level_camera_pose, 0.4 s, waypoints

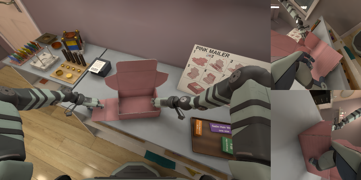R 132 677 389, -10 80 59, -99 -5 -10, 4, tips 15 31 103, 20 47 104, 4 48 103, -10 49 102. L -230 700 356, 17 99 2, -98 17 -9, 34, tips 13 -6 92, 13 -69 91, 5 -37 63, -8 -34 55. Base. Head 0 54. Camera 710, 0 81 58, 100 0 0
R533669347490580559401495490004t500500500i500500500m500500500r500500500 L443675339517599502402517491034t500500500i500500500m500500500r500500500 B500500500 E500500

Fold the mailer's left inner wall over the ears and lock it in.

R533672347489580559401495489000t502526487i497486493m500495498r500497499 L451664340518598502402518492021t500492496 B500500501
